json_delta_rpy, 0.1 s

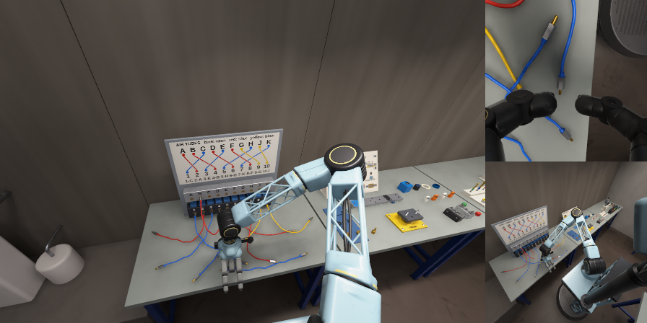R 485 177 115, 1 1 -100, -100 1 -1, 19, tips 0 -22 158, 30 125 157, 0 20 160, -30 124 157. Base. Head -9 36. Camera 27 190 1004, 80 -12 -58, -15 -99 0

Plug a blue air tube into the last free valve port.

{"arm": {"position": {"x": 1.1, "y": -1.0, "z": -12.2}, "rotation": {"roll": 0.0, "pitch": 0.0, "yaw": -0.9}}}
